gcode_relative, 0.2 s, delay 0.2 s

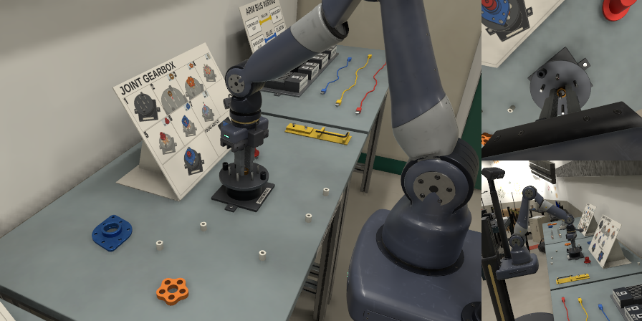R 466 -54 70, 1 0 -100, -36 -93 0, 18. Base. Camera 129 710 584, 36 -78 -51, -91 -41 0

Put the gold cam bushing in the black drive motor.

G91 G1 X0.0 Y0.0 Z0.0 A0.0 B0.0 C0.0 S32.8
